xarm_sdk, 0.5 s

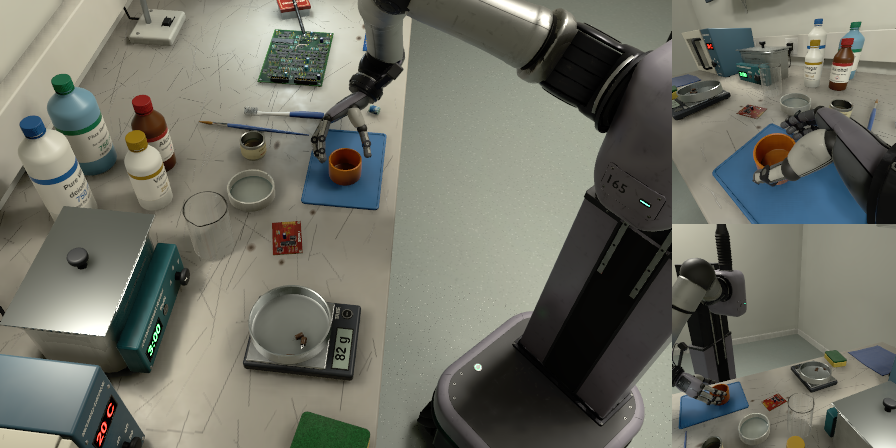R 281 -427 903, 40 68 -62, 86 -50 0, 68, tips 13 -2 105, 18 78 106, 3 79 105, -10 79 103. Camera 784 201 1671, -39 -51 -77, -79 61 0
arm.set_servo_cartesian([281.2, -427.2, 902.8, 179.8, -51.8, 60.0])
arm.set_gripper_position(716)
arm.move_thumb(12.9, -1.6, 104.8)
arm.move_index(17.8, 78.5, 105.7)
arm.move_middle(3.5, 79.3, 105.3)
arm.move_ring(-10.2, 78.6, 102.6)

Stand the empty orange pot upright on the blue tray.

arm.set_servo_cartesian([264.1, -457.3, 992.4, 179.8, -51.9, 60.0])
arm.set_gripper_position(850)
arm.move_thumb(13.0, -8.9, 103.7)
arm.move_index(17.9, 87.2, 104.9)
arm.move_middle(3.5, 87.5, 105.2)
arm.move_ring(-10.2, 87.9, 102.4)
